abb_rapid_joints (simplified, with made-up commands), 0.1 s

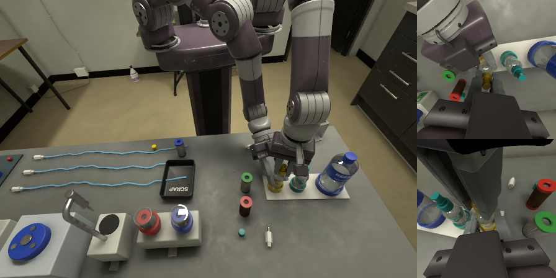R joints -42 61 41 64 43 -46 -12, 535 86 55, 83 8 -54, 11 -99 1, 33. L joints -12 51 25 65 1 38 160, 537 89 112, 1 -1 -100, 51 86 0, 21. Torso joints 799. Base. Camera 793 -141 596, -66 7 -75, 19 98 -7
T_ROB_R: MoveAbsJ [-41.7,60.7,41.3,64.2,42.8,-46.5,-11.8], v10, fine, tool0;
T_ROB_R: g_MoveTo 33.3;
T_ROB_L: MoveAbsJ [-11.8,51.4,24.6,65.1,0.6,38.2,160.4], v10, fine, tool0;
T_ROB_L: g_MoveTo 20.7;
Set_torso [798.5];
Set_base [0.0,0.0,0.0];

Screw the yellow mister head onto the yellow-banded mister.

T_ROB_R: MoveAbsJ [-41.8,60.7,41.3,64.4,43.3,-46.6,-12.4], v20, fine, tool0;
T_ROB_R: g_MoveTo 23.7;
T_ROB_L: MoveAbsJ [-11.8,52.1,24.5,64.5,0.7,37.7,160.3], v30, fine, tool0;
T_ROB_L: g_MoveTo 0.0;
Set_base [0.0,0.1,0.0];
